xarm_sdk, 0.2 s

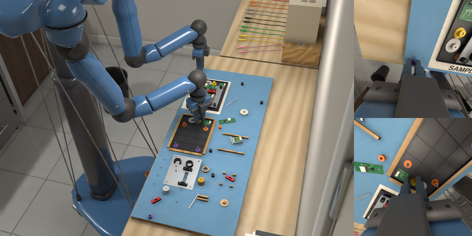R 410 70 47, 0 1 -100, -70 -72 -1, 17. L 317 424 46, 0 1 -100, 0 -100 -1, 12. Base. Camera 821 -1246 1400, -26 67 -70, 95 30 -7
right.set_servo_cartesian([410.5, 70.0, 47.0, -179.7, 0.2, -44.2])
right.set_gripper_position(157)
left.set_servo_cartesian([316.9, 424.1, 46.2, -179.6, -0.1, 0.3])
left.set_gripper_position(112)
base.move(0.0, 0.0, 0.0)

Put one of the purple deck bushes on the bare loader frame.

right.set_servo_cartesian([407.9, 43.9, 65.7, -180.2, 0.1, -40.7])
right.set_gripper_position(239)
left.set_servo_cartesian([322.3, 403.7, 75.9, -179.6, 0.0, 0.2])
left.set_gripper_position(72)
base.move(0.1, -0.1, 0.0)
